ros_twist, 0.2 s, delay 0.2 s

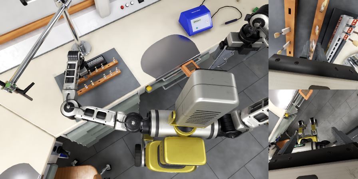R 295 -172 427, 0 0 -100, 0 -100 0, 110. L 386 548 52, 0 0 -100, 83 56 0, 20. Base. Camera -135 212 1033, 40 1 -92, 3 -100 0

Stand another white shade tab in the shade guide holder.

right_twist: {linear: {x: 0.000, y: 0.000, z: 0.000}, angular: {x: 0.00, y: 0.00, z: 0.00}}
right_gripper: {position: 0.110}
left_twist: {linear: {x: 0.002, y: 0.000, z: 0.005}, angular: {x: 0.00, y: 0.00, z: 0.00}}
left_gripper: {position: 0.000}
cmd_vel: {linear: {x: 0.000, y: 0.000}, angular: {z: 0.00}}
